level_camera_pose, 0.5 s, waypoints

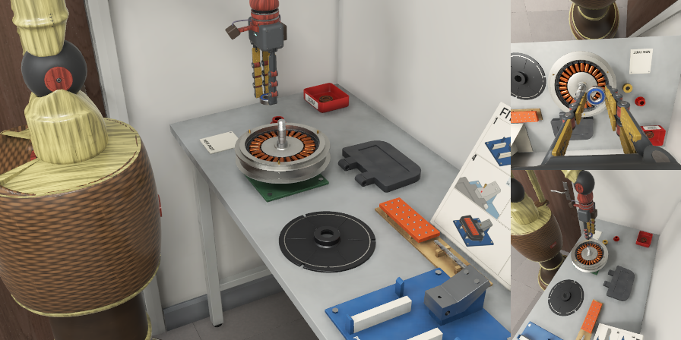R -3 654 1404, -1 100 0, -40 -1 92, 40. Base. Camera 874, -3 53 85, 100 5 0
R499663601499600500460499592040 B500500500

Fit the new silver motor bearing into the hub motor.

R507670592500600500460500592031
